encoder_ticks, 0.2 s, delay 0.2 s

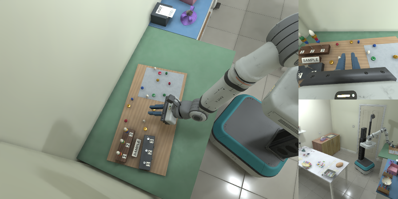R joints -57 54 106 -142 41 -14, 499 520 74, 74 41 -53, 48 -88 0, 17. Torso joints 478. Camera 275 721 900, 30 -26 -92, -73 -68 -5
1395,2663,3251,433,2510,1885,17,478

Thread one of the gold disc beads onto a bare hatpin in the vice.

1420,2652,3307,372,2537,1930,37,478
